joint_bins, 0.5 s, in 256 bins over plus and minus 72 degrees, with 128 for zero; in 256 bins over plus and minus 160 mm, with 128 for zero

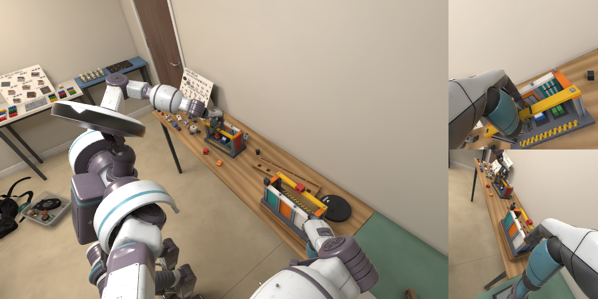R joints 71 122 -49 116 141 -56 -57, 431 -568 344, 0 0 -100, 71 70 0, 119, tips 21 -14 152, 30 130 154, 6 130 154. L joints 135 63 -120 120 48 -65 84, 709 307 164, 4 3 -100, -97 -23 -5, 18, tips 21 -31 153, 22 -85 155, 9 -54 92. Torso joints 444. Camera 105 -689 1065, 39 62 -68, 78 -61 -11

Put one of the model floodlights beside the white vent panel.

128 128 129 128 128 128 128 255 128 128 128 128 128 128 128 128 128 138 140 125 117 149 151 78 38 128 128 128 128 128 128 128 128 129 126
